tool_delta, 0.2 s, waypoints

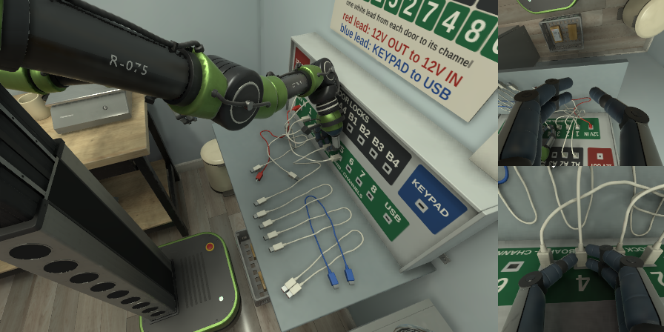R 227 561 550, 15 98 10, -39 -3 92, 10, tips 0 -13 144, 12 14 146, -12 13 146. L -223 492 649, 38 93 4, -10 0 100, 24, tips 0 21 145, 12 -20 147, -12 -20 146. Base. Camera 657, -4 76 64, 100 5 0

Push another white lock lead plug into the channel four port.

R501501493500496501494t500499500i500501500m500501500 L477483516504499510499t500500500i500500500m500501500 B500500500
